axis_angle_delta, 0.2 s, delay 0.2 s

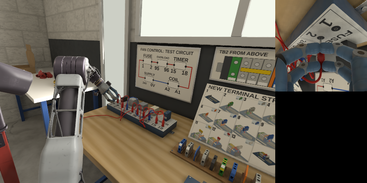R 824 369 879, 46 -52 -72, 76 65 2, 0, tips 19 -7 130, 18 4 131, -18 9 131, -18 -9 130. Base. Camera 247 -312 1246, 72 62 -32, 66 -75 5

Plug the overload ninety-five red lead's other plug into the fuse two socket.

position: 0.0 -0.1 -1.9; thumb: 0.0 2.0 -1.6; index: 0.0 -2.9 -2.7; middle: 0.0 -2.9 -2.5; ring: 0.0 2.9 -2.4
